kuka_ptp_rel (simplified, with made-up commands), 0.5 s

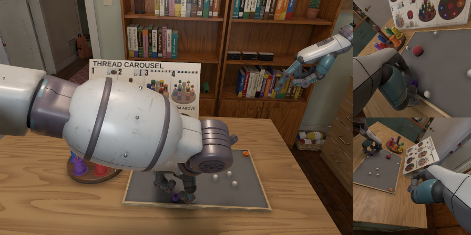R joints 131 53 -74 86 111 -78 -32, 802 -261 251, 0 0 -100, 39 92 0, 0, tips 44 96 117, 40 136 150, 8 50 80. L joints 149 41 -120 130 69 -90 134, 623 151 27, -4 -5 -100, -71 -70 6, 15, tips 24 -33 133, 26 -83 135, 9 -55 93. Torso joints 280. Camera 181 204 530, 86 -10 -50, -10 -99 3

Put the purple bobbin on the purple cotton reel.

L: PTP_REL {A1 -1.81, A2 -0.31, A3 -0.57, A4 -0.33, A5 -1.91, A6 0.37, A7 0.84}
L: GRIP(5.5)
L: SET_thumb({thumb_x -0.1, thumb_y -8.2, thumb_z 0.0})
L: SET_index({index_x 1.3, index_y 9.0, index_z 0.4})
